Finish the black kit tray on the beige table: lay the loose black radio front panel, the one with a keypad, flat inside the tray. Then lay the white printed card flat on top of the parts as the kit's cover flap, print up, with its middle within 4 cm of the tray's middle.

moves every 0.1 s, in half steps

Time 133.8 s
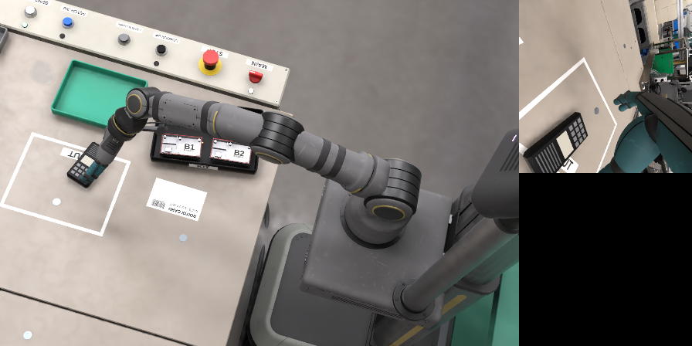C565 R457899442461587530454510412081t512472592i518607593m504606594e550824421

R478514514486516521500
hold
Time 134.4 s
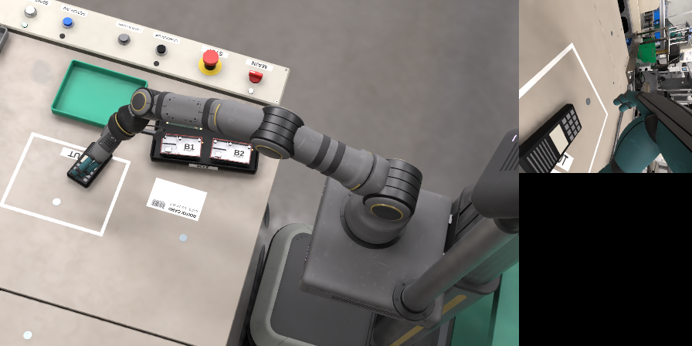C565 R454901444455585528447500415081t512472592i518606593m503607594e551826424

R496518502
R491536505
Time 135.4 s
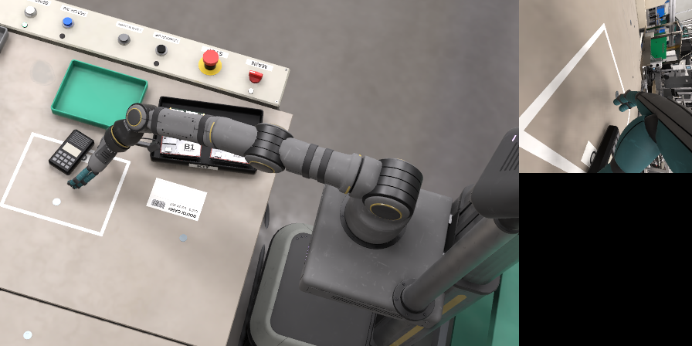C565 R450921446455585528446500416081t512472592i518606593m503607594e549850427

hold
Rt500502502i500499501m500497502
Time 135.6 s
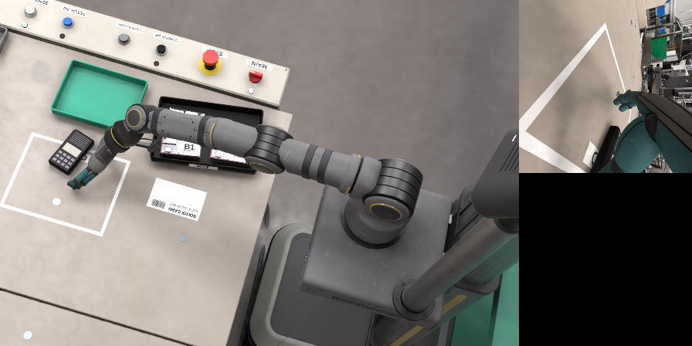C565 R450921446455585528447500415081t512472592i518606593m503607594e550851427

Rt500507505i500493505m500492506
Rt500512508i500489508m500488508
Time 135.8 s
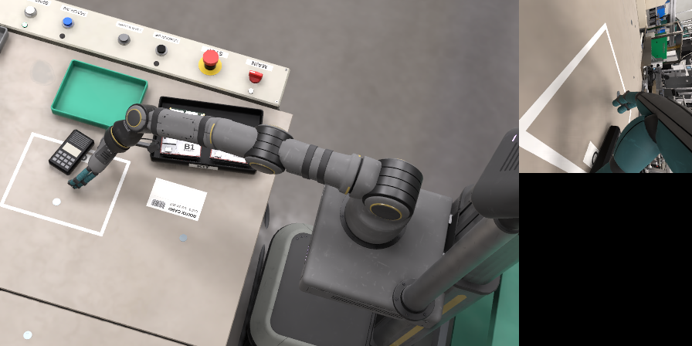C565 R450921446455585528447500415081t512476595i518602596m503602598e550851427

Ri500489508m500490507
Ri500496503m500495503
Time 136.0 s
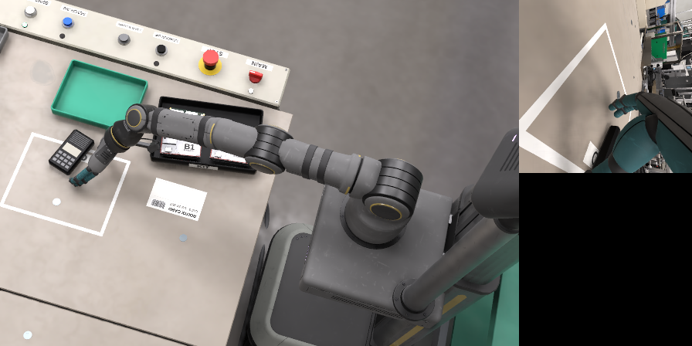C565 R450921446455585528447500415081t512482599i518597600m503596602e550851427

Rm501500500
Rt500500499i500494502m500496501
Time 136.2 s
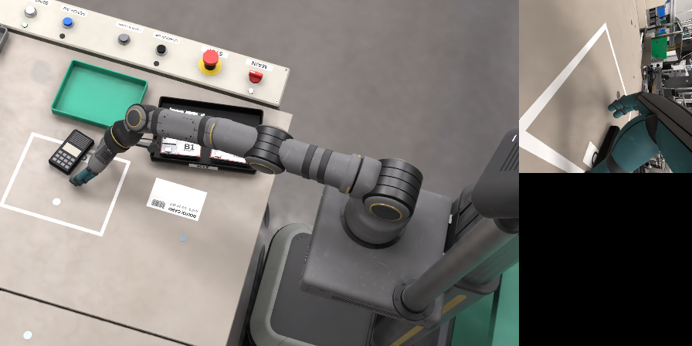C565 R450921446455585528447500415081t512485601i518595601m504595602e550851427

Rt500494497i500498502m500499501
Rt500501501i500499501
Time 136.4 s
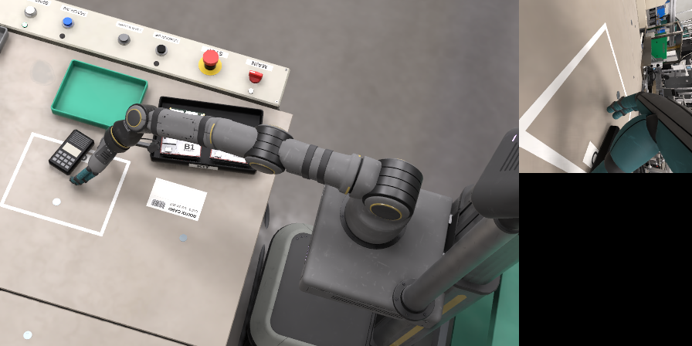C565 R450921446455585528447500415081t512482599i518593602m503593603e550851427

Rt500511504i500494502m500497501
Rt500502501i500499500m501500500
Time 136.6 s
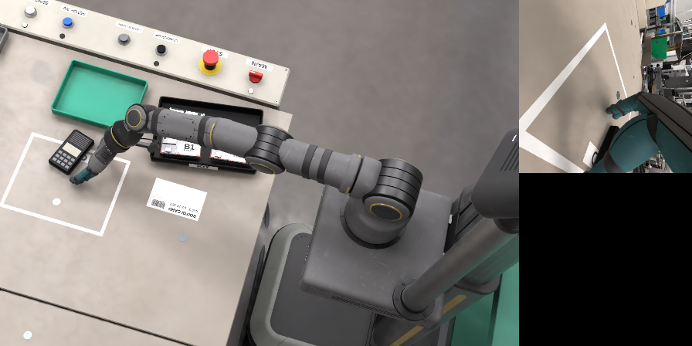C565 R450921446455585528447500415081t512488602i517588605m503592604e550851427

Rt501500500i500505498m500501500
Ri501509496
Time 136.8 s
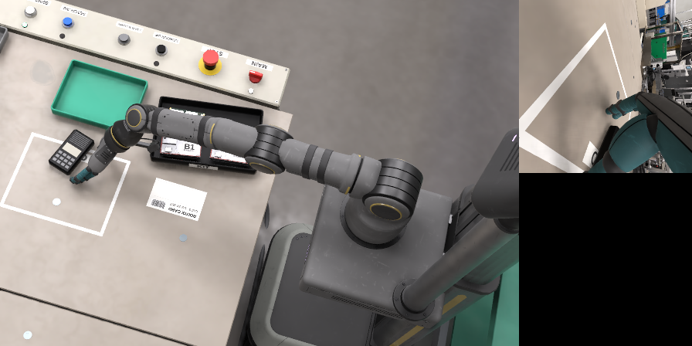C565 R450921446455585528447500415081t513486602i517590604m504593603e550851427

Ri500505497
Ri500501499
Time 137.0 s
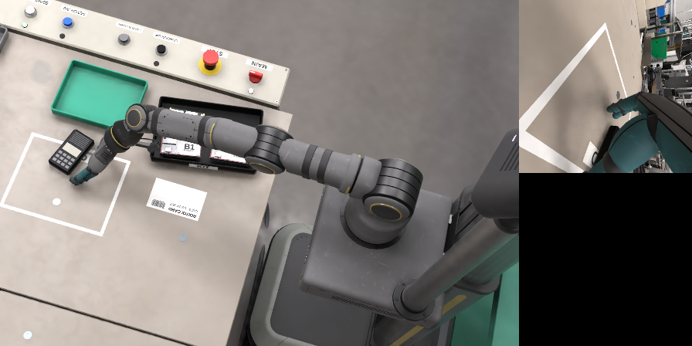C565 R450921446455585528447500415081t513486601i518592603m503594603e550851427

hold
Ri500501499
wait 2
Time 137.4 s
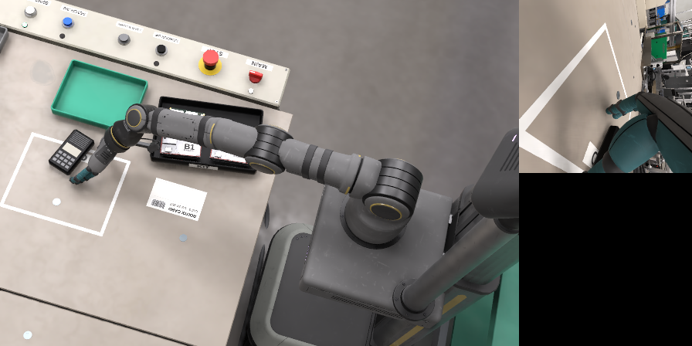C565 R450921446455585528447500415081t513486601i517590604m503594603e550851427

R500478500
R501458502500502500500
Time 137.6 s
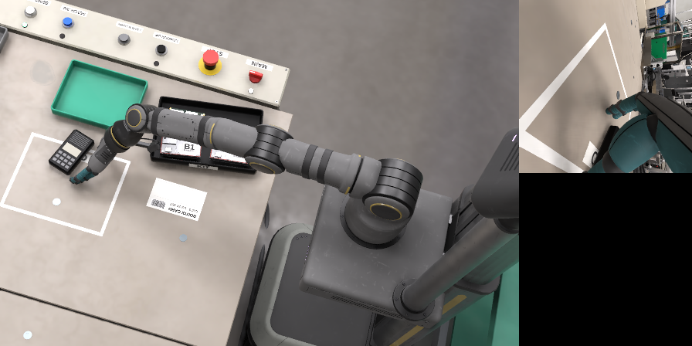C565 R450921446455585528447500415081t513486601i517590604m503594603e550851427

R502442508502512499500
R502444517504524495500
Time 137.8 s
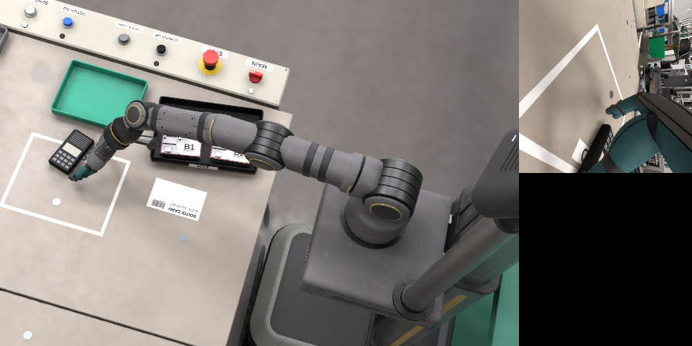C565 R450916446456585529445500416081t513486601i517590604m503594603e549845426

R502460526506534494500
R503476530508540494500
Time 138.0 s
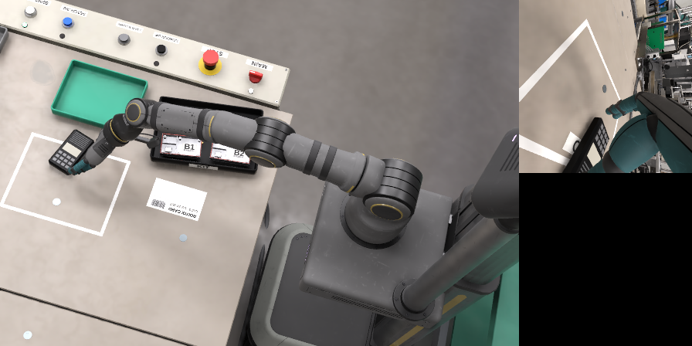C565 R450913447458585533440502420081t513486601i517590604m503594603e549839425

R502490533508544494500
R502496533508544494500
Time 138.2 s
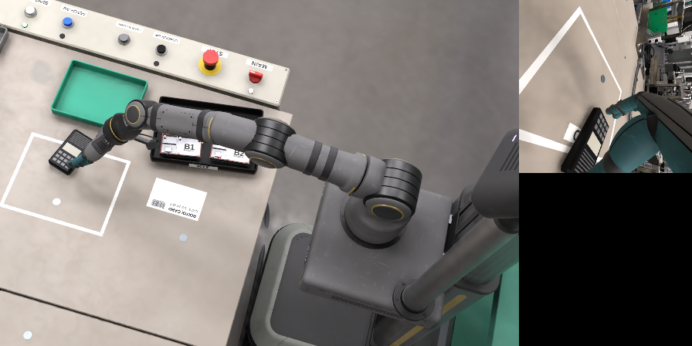C565 R451911451466585541429505430081t513486601i517590604m503594603e548836423

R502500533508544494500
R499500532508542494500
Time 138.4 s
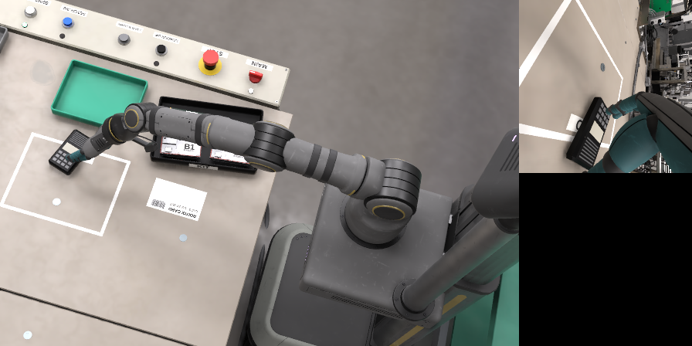C565 R451911453471585545423507437081t513486601i517590604m503594603e547836420

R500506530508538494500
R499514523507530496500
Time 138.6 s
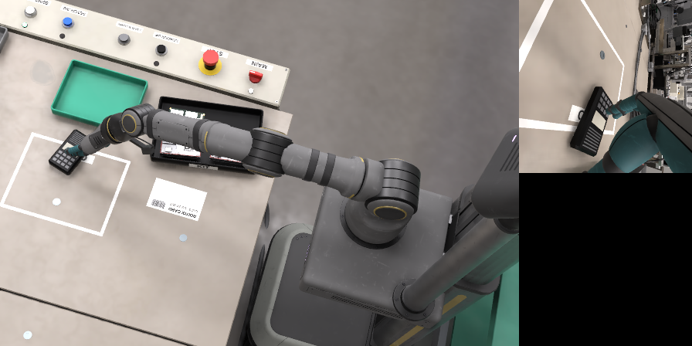C565 R451912457480584551415511449081t513486601i517590604m503594603e547837418

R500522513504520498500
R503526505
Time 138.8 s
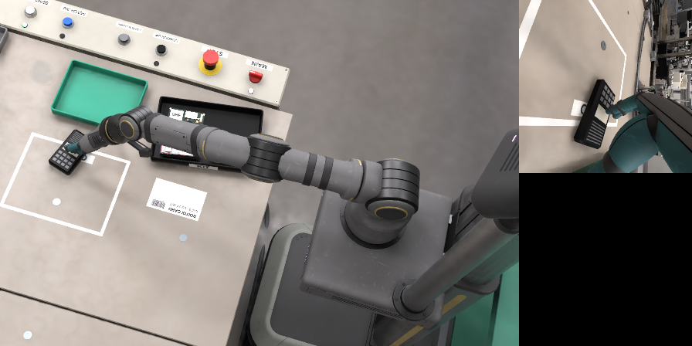C565 R451913458485583553412512455081t513486601i517590604m503594603e546840416

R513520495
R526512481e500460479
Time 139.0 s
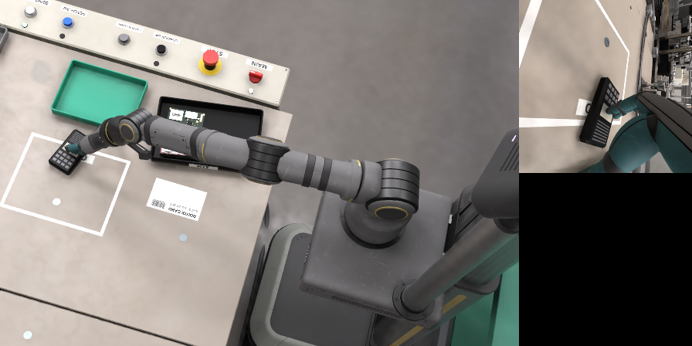C565 R452915458485583553411512456081t513486601i517590604m503594603e546841416

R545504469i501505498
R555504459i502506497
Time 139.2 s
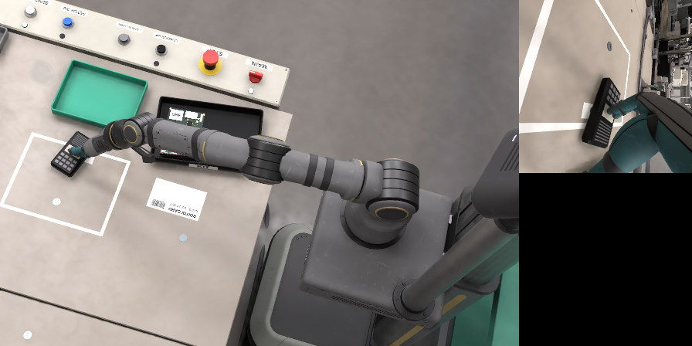C565 R454916457485583553411512457081t513486601i516591603m503594603e546836414

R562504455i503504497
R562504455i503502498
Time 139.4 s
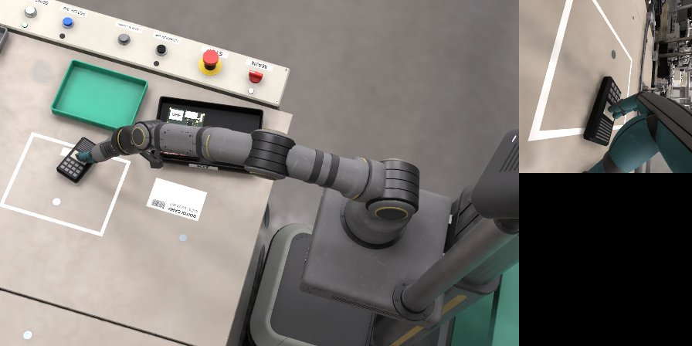C565 R458916454485583553411511457081t513486601i516594602m503594603e548828414

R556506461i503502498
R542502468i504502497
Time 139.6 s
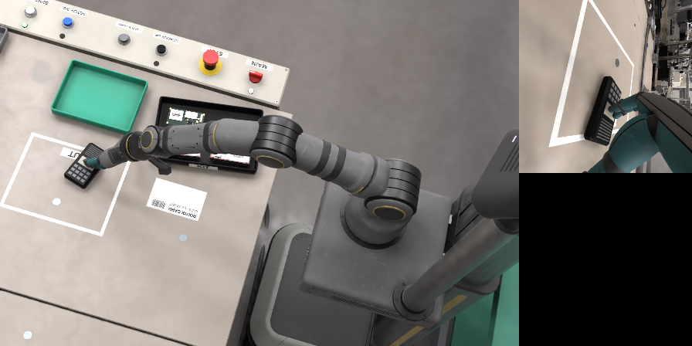C565 R463916450485583554410511457081t513486601i516595602m503594603e550822420

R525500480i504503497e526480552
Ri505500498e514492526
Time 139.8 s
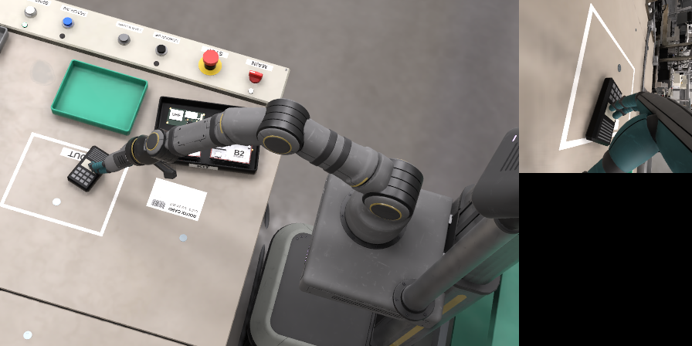C565 R466916447485583553411512457081t513485601i517597600m503594603e553820425

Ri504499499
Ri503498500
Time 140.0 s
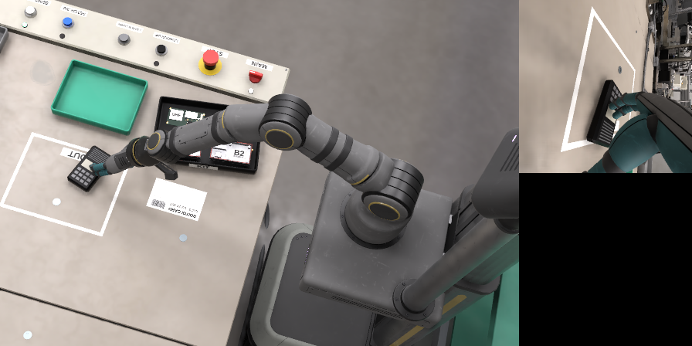C565 R467916447485583553411512457081t513485601i519597598m503594603e554820427

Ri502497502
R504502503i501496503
